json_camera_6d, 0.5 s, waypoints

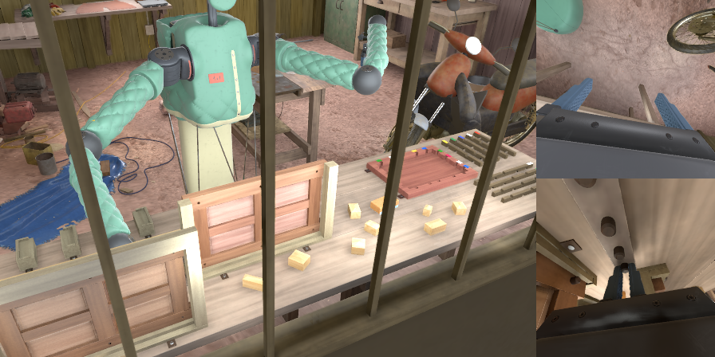R -300 318 1355, 46 61 65, -43 -49 76, 12. L 520 -559 2286, 0 84 54, 86 -28 43, 110. Base. Camera 1038, 0 -84 -54
{"right": {"position": [-0.300, 0.318, 1.355], "rotation": [-0.779, 0.626, -0.040, -0.429, -0.485, 0.762], "gripper": 0.012}, "left": {"position": [0.520, -0.559, 2.286], "rotation": [-0.508, -0.461, 0.728, 0.861, -0.275, 0.427], "gripper": 0.110}, "base": [0.000, 0.000, 0.000]}

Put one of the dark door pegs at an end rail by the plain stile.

{"right": {"position": [-0.300, 0.302, 1.345], "rotation": [-0.779, 0.626, -0.040, -0.429, -0.484, 0.763], "gripper": 0.000}, "left": {"position": [0.520, -0.559, 2.286], "rotation": [-0.508, -0.461, 0.728, 0.861, -0.275, 0.427], "gripper": 0.110}, "base": [0.000, 0.000, 0.000]}
